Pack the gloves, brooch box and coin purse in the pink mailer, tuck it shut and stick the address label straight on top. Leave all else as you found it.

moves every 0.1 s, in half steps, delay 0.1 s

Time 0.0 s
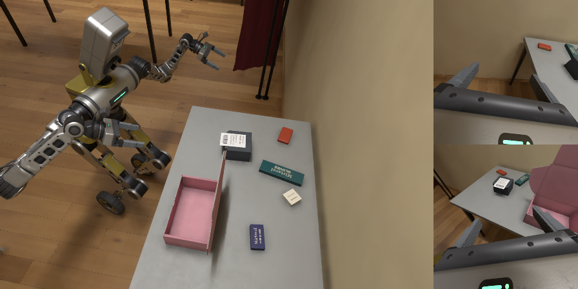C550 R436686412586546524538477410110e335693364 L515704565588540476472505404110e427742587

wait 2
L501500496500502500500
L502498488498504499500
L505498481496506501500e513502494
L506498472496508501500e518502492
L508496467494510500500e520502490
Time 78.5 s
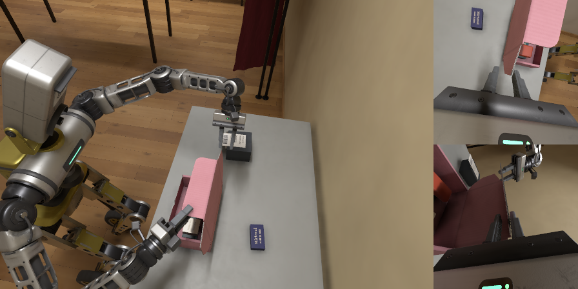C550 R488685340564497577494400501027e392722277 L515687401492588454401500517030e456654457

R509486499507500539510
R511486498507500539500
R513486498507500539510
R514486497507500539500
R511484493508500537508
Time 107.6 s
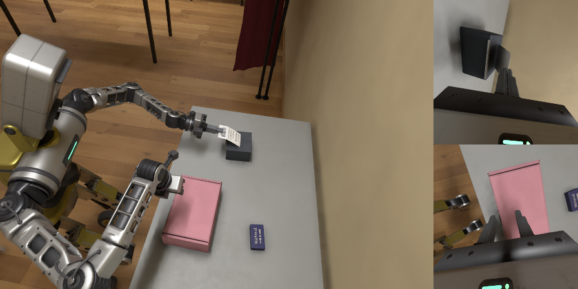C550 R472702364519594527596488475040e433664284 L514711445597521491520402498000e405704497

R540504485511536500500 L468442435497504503500
R540502483511536500482 L467472409497504503500
R541500481510536502500 L466492394
R542498479510536502500 L464500393497502501500
R544498478509534499500 L462504393497504501500
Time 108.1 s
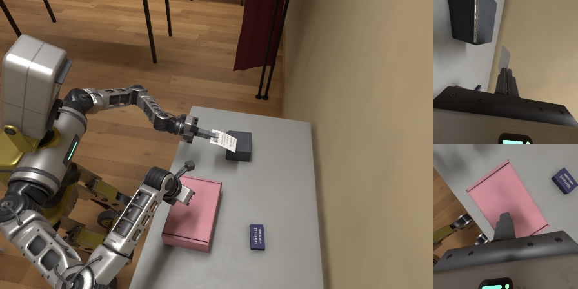C550 R483702359528592528582493443000e432666282 L505700424597522488522403500000e414704492

R547500476509534499500 L461504395
R547504476511532500500 L459506396500504500500
R544506480508530501500 L457506395500504500500
R532510488506524500500 L456504397500504500500
R518516498504516499500 L454500398e530518411
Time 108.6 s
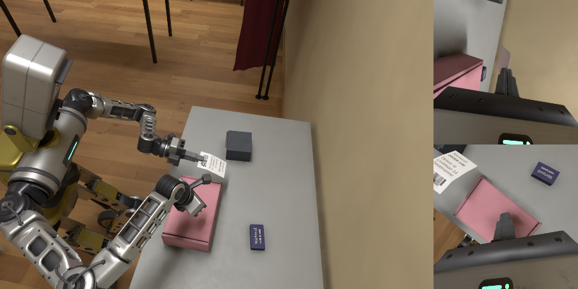C550 R496703353536589526560499420000e432668283 L492702393596523484523403499000e426716467

R509512499503508499500 L454494398501502498500
L456490399503504497500
R500500500 L462496404
L472504413503502497500
L482520443
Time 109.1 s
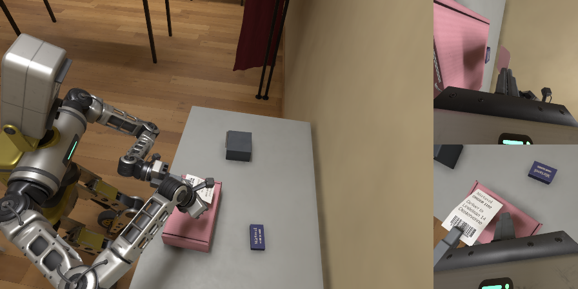C550 R497705353538589526557500418000e432668283 L482701368596521482521402497000e431719446

L491532471503502499500
L497526490
L501510498500502500500
hold
hold
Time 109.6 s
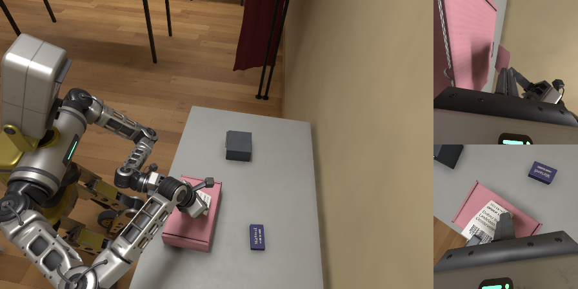C550 R497705353538589526557500418000e432668283 L480706363596520482520402496000e430720440

L498518499
R500502500 L498534499
R501518509 L497540501500498500500
R504536518 L497538501
R505546523 L495534502e495508509
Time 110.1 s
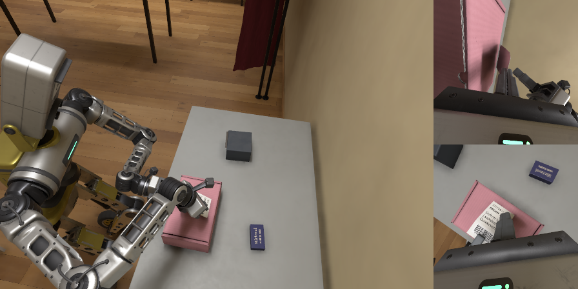C550 R497707354538589526557500418000e432669283 L480712362596520482520402496000e428723441

R505548523 L493528502
R505546523 L491522501
R504542518e507512511 L493518502
R504532512 L496512501
R502524505
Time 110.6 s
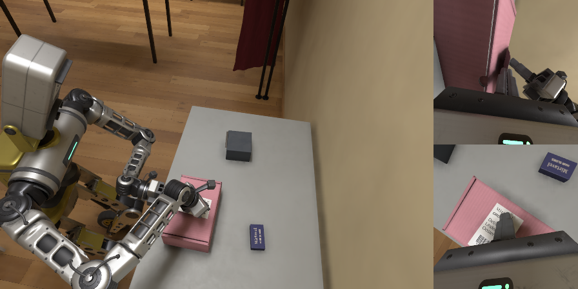C550 R498720360537589526557500418000e435674287 L478719363596520482520402496000e426725443

R499520502
R499516502500498500500 L500500500500500500514
R500510500
hold
L502500501
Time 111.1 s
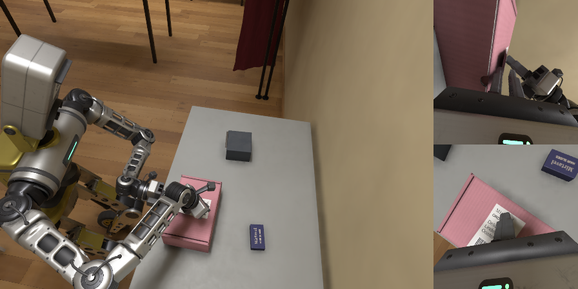C550 R498723360538589526558500418000e435676287 L478719363596520482520402496014e426725443

hold
hold
hold
hold
L502500501
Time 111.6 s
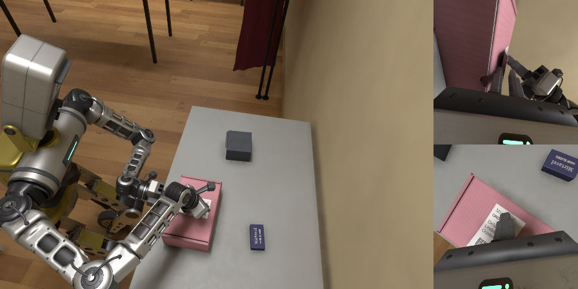C550 R498723360538589526558500418000e435676287 L478719363596520482520402496014e426725443

hold
hold
L486500503
L468500507
L460498511
